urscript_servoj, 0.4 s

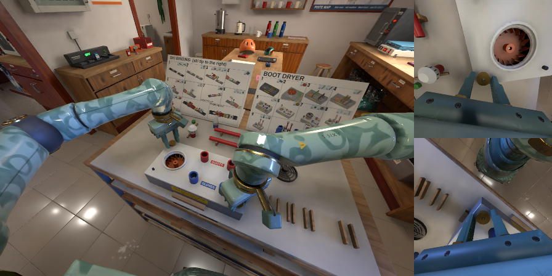R joints 102 21 -100 127 -122 98 37, 323 -47 94, -1 0 -100, -62 78 0, 35. L joints 84 43 -76 97 119 -115 -35, 514 220 96, 2 -3 -100, -82 58 -3, 35. Torso joints 314. Base. Camera 156 14 494, 71 12 -70, 17 -98 0
servoj([1.7721, 0.3744, -1.7372, 2.2133, -2.1226, 1.7049, 0.6414]) # right
rq_move(173) # right
servoj([1.4704, 0.7558, -1.3284, 1.6957, 2.0745, -2.0004, -0.6137]) # left
rq_move(173) # left
set_torso([0.314])
set_base([0.000, 0.000, 0.0000])

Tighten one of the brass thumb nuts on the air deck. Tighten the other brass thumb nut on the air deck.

servoj([1.8672, 0.3617, -1.8239, 2.2188, -2.0297, 1.5692, -0.1312]) # right
servoj([1.5630, 0.7680, -1.4573, 1.6951, 2.0803, -1.8951, 0.1684]) # left
set_base([0.000, 0.000, -0.0002])
